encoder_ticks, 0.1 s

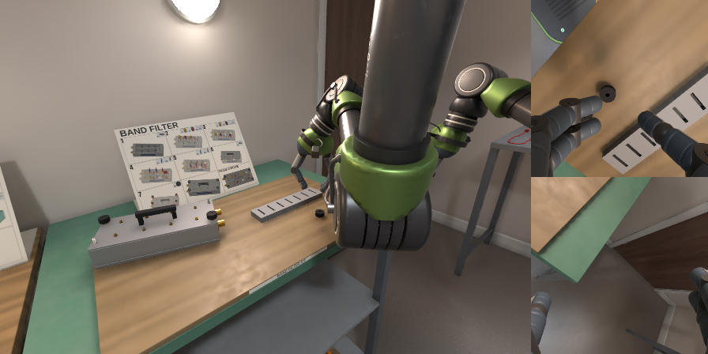R joints 5 -24 139 16 -108 25, 394 -222 145, 67 -7 -74, 62 -48 62, 126, tips 0 -75 146, 12 74 147, -12 74 147. L joints -32 5 109 -42 -105 -109, 461 64 116, 0 1 -100, 60 80 1, 33, tips 0 26 145, 12 -25 147, -12 -25 147. Torso joints 743. Base. Camera -70 411 404, 86 -34 -38, -39 -92 -6
2106,1772,3624,2231,818,2334,126,0,-75,146,12,74,147,-12,74,147,1679,2104,3289,1570,853,804,33,0,26,145,12,-25,147,-12,-25,147,743,0,0,2048

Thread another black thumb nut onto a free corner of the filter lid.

2106,1771,3624,2231,818,2333,126,0,-75,146,12,74,147,-12,74,147,1652,2095,3221,1582,893,878,33,0,26,146,12,-24,147,-12,-25,147,743,0,0,2048
